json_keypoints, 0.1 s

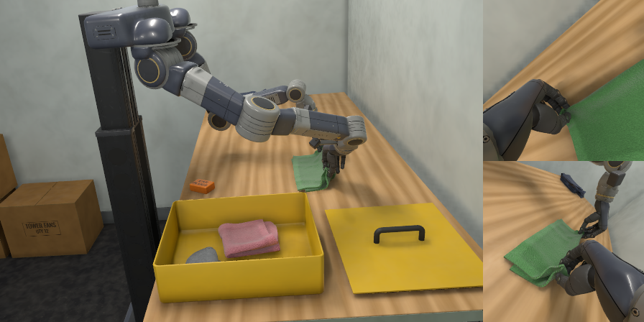R 550 -73 45, -3 16 -99, -17 97 16, 2, tips 18 41 122, 22 58 125, 4 59 125, -13 53 122, -28 55 109. L 558 154 40, -14 0 -99, -99 -3 14, 0, tips 16 -42 123, 21 -59 125, 4 -56 125, -13 -52 121, -28 -54 110. Base. Camera 325 -1381 639, -4 93 -38, 100 1 -8
{"right": {"points": [554.0, -91.8, 163.7, 552.4, -83.5, 43.4, 548.6, -61.7, 47.1], "thumb": [17.6, 41.3, 122.4], "index": [21.9, 58.3, 125.3], "middle": [3.6, 59.3, 124.9], "ring": [-12.8, 53.1, 121.8], "little": [-27.9, 54.8, 109.5]}, "left": {"points": [575.0, 154.3, 159.2, 547.7, 153.6, 41.9, 567.9, 154.2, 39.0], "thumb": [16.4, -41.9, 122.5], "index": [21.4, -58.6, 125.3], "middle": [3.5, -56.0, 124.5], "ring": [-12.9, -52.3, 121.4], "little": [-27.6, -54.2, 109.5]}, "base": [0.0, 0.0, 0.000]}

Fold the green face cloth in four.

{"right": {"points": [561.0, -90.9, 156.9, 558.9, -83.2, 36.8, 555.6, -63.7, 39.7], "thumb": [16.6, 54.3, 117.2], "index": [20.8, 46.9, 121.2], "middle": [4.5, 54.4, 122.6], "ring": [-12.7, 52.9, 121.7], "little": [-27.8, 55.2, 109.5]}, "left": {"points": [584.8, 154.9, 152.4, 555.1, 154.2, 35.7, 574.9, 154.8, 32.4], "thumb": [17.3, -56.2, 116.5], "index": [19.9, -48.2, 122.0], "middle": [3.9, -52.1, 122.7], "ring": [-12.9, -53.1, 121.4], "little": [-27.5, -54.1, 109.5]}, "base": [-0.1, 0.0, 0.000]}
